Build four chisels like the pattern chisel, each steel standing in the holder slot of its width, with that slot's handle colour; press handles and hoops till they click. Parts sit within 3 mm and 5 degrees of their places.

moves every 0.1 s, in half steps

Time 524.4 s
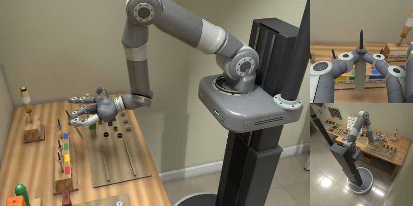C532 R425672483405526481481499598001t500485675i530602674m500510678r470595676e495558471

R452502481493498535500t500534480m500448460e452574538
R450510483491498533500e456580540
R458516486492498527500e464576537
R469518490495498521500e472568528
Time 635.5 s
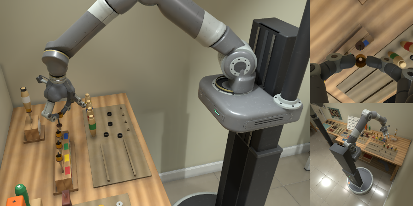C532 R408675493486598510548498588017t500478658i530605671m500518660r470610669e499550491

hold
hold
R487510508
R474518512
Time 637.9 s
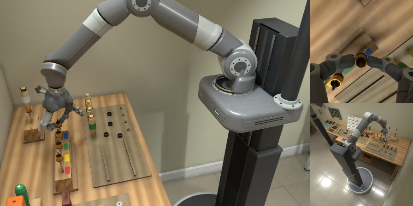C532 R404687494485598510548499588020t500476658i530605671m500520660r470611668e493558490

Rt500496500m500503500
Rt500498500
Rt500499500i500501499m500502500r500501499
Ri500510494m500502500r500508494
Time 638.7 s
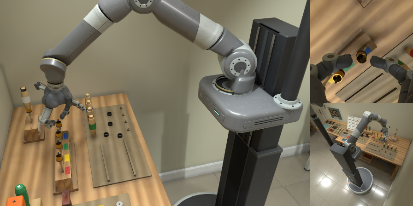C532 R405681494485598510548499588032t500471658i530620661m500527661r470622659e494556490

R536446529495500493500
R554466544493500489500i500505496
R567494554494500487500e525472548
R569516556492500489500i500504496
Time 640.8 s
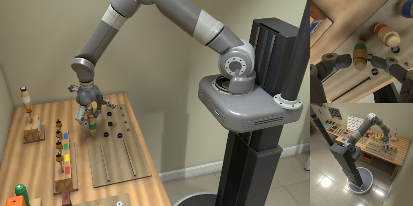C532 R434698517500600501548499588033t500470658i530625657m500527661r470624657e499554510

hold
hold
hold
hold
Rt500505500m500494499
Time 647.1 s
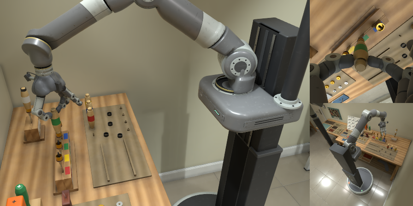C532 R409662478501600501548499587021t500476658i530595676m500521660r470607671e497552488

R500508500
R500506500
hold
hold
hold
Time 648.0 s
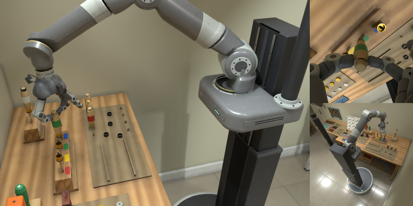C532 R409665477500600501548499587022t500476658i530595676m500521660r470607671e496553488

R502532498
R502536500
R502538500
hold
R504528501m500463476
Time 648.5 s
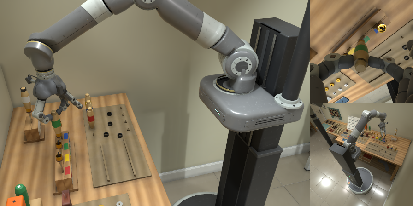C532 R409665477500600501548500588022t500475657i530595676m500522659r470607671e496553488

R504516501
R502504500
R502496500
R500490498
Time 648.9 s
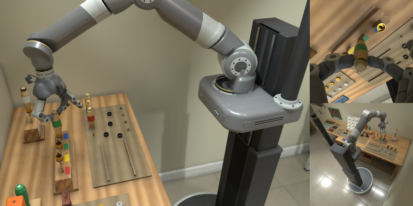C532 R409665477501600501548499587021t500476658i530595676m500521660r470607671e497552488

R500484498
R500484500
R500488500
hold
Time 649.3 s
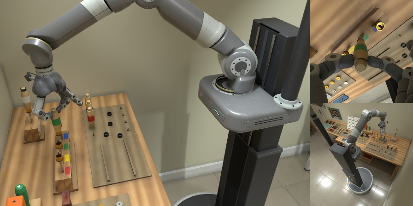C532 R409662477501600501548499587021t500476658i530595676m500521660r470607671e497551488

hold
hold
R500506500
R500512500m500463473
R500514500
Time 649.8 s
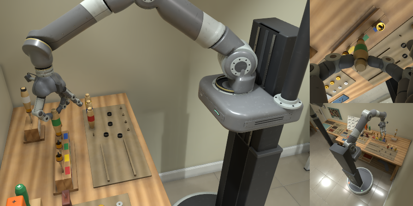C532 R409663477501600501548499587021t500476658i530595676m500521660r470607671e497552488

R500510500
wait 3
Rt500513494m500479489
Rt500500501m500499500
R500500500500498500500t500498500m500501500
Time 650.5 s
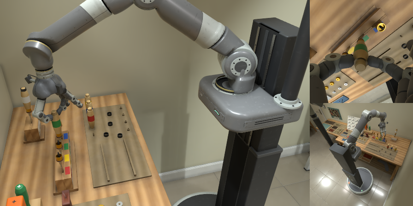C532 R409665477501600501548499587021t500475658i530595676m500520661r470607671e497552488

Rt500497500m500503500
Rt500496500m500504500
Rt500494499i500508496m500506499r500505497
Rt500497499i500516491r500511492
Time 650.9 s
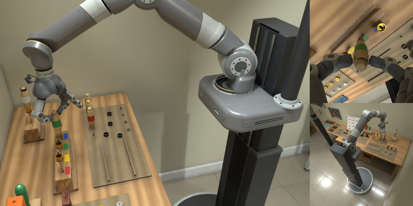C532 R409665477501600501548499588030t500471658i530597675m500525661r470608670e497553488

Ri500517490r500511491
Ri500516490m500501500r500511491
Ri500512492r500505496
R500496500i500510492r500505496
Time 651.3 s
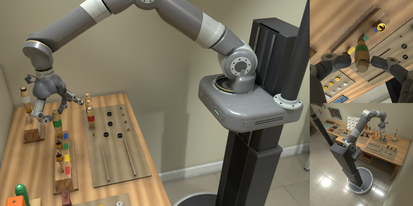C532 R409665477501600501548499588035t500470657i530617663m500528660r470618663e497552488

R502478500i500507494r500505496
R503458505r500505496
R512450530
R522456560t500501500e527468534
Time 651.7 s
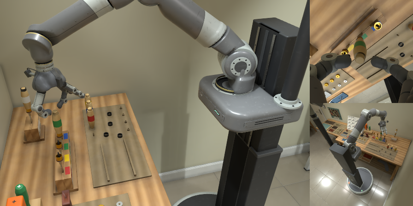C532 R410657480501600501548499588035t500469657i530624657m500528660r470623658e500548489

R529480583
R533508594
R535526596
R535534594500502500500
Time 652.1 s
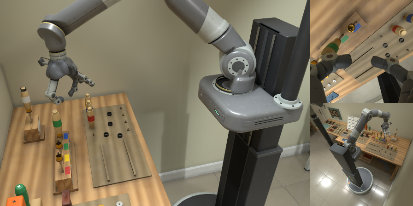C532 R417657499501600501548499588034t500470657i530624657m500528660r470625657e505543498

R535540594
R534546590
R530554585
R529562579e497518548
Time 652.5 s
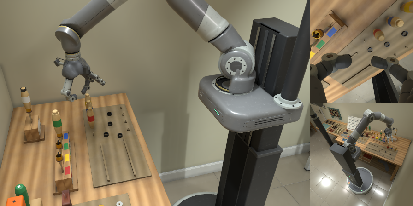C532 R424666517501600501548499588034t500470657i530624657m500528660r470625657e506544507

R526570570
R522574560
R513568536
R506552517
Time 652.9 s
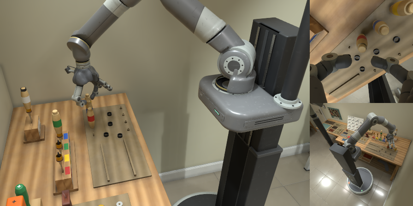C532 R429683532501600500548499588034t500470657i530624657m500528660r470625657e503551516

R501528504
hold
R500498500500500502500
R500498500
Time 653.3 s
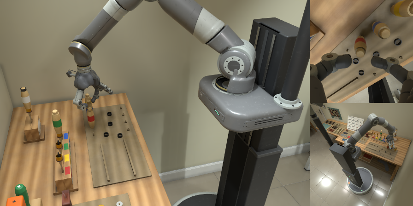C532 R429687533500600500548499588034t500470657i530624657m500528660r470625657e502553517

hold
R500502498
R500514498
R502526500
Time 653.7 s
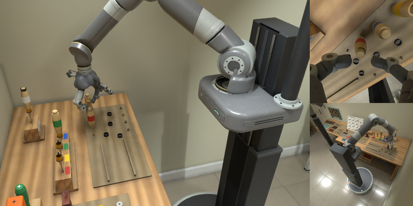C532 R429688533500600500548500588034t500470657i530624657m500528660r470625657e501553517

R500534500
R500536500
R500532500
R500524500
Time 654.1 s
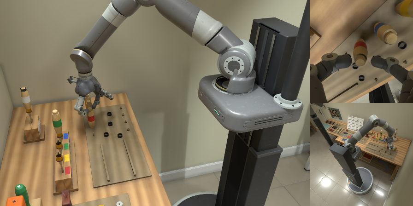C532 R429695533501600500548500588034t500470657i530624657m500528660r470625657e499558517

R500514500
R502510500
hold
hold
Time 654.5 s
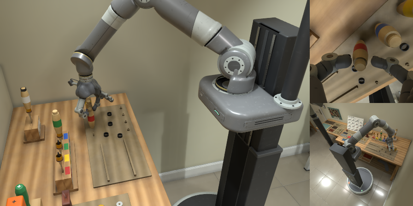C532 R429698533500600500548500588034t500470657i530624657m500528660r470625657e498559517

hold
Rt500504500m500495500
hold
Rt500504500m500495500
Rt500503500m500495500
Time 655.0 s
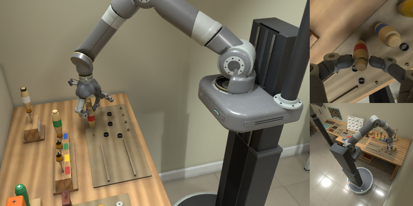C532 R429698533500600500548500588025t500474657i530624657m500523660r470625657e498559517

Rm500495500
Rt500502499m500494497r500499501
Rt500511494i500495505m500481489r500495504
Rt500519489i500493506m500469479r500493506
R500496500t500522487i500493506m500466476r500492506
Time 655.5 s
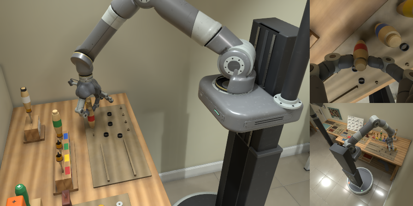C532 R429698533500600500548500588022t500475657i530622659m500521660r470622660e498559517

R500492500t500524486i500492506m500464475r500492506
R500484500i500492506r500492506
R500476500i500492506r500492505
R500468500i500492505r500492505e512484502
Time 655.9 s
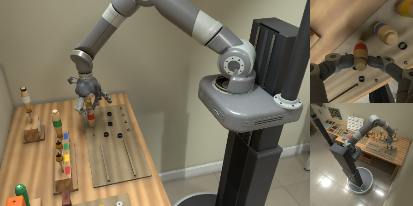C532 R429695533500600500548500588021t500475658i530611668m500521660r470611668e499557517

R500462500i500493504r500492505e516480502
R501460494i500495503r500492505
R499458480i500494503r500492505
R497452461
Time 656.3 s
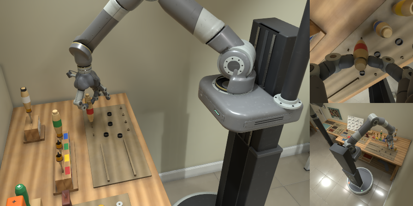C532 R429687532500600500548500588021t500476658i530604672m500521660r470602673e502552516

R496442441
R494436426i500495502r500499500
R494438416
R494442414i500495502
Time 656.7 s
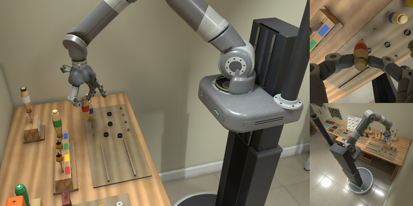C532 R428673516500600501548500588021t500476658i530597675m500521660r470598675e506544506

R494446412t500524485r500498501e516474462
R495450410e513478464
R493454408e510482459
R491456404e508486459
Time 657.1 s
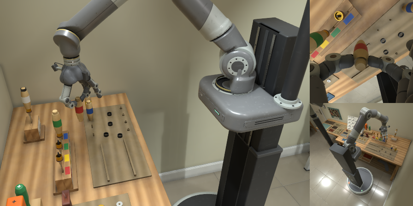C532 R427662496500600501548499588021t500476658i530595676m500521661r470596676e510538497

R494460402e508490459
R494464402e504494460
R494468402e500498460
R492474400e498502459
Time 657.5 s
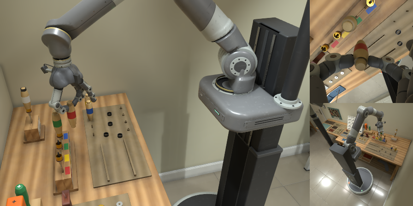C532 R425653474500600501548499587021t500476658i530595676m500521661r470596676e511537488

R492482398e494508459
R492492398e488514458
R492504402
R494514416
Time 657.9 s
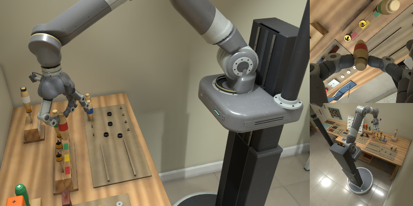C532 R424651452500600501548499588021t500476658i530595676m500521661r470596676e508539478

R497522437
R497518463
R500508486
hold
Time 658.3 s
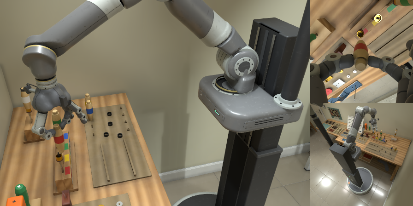C532 R423655442500600501548499588021t500476658i530595676m500521661r470596676e506543474

hold
hold
R481506505500500498500
R466510511
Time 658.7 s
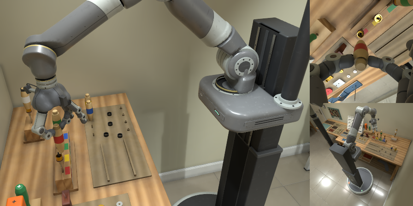C532 R422655443501600501548499588021t500476658i530595676m500521661r470596676e505544474

R475512508500500498500
R493508503
R502506500
R502510500
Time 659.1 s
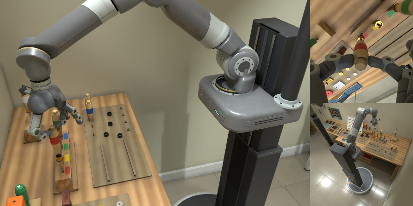C532 R419657444502600501548499588021t500476658i530595676m500521661r470596676e502547473

R500514498
R499512496
R501510496
R501512496
